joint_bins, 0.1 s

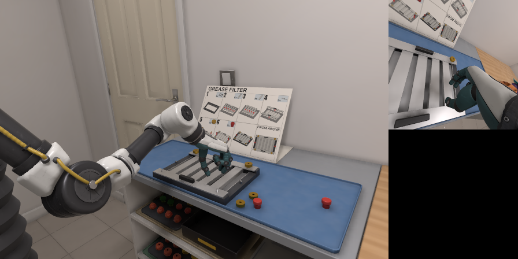R joints 18 24 84 -4 -74 45, 507 -470 921, 1 -2 -100, 68 -73 2, 33, tips 15 22 124, 24 70 125, 6 71 126, -10 40 66, -21 39 60. Torso joints 441. Base. Camera -164 -690 1284, 88 37 -30, 36 -93 -7

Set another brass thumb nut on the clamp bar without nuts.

126 142 123 151 139 111 90 128 128 128 128 128 128 128 128 128 128 128 128 128 128 128 128 128 128 128
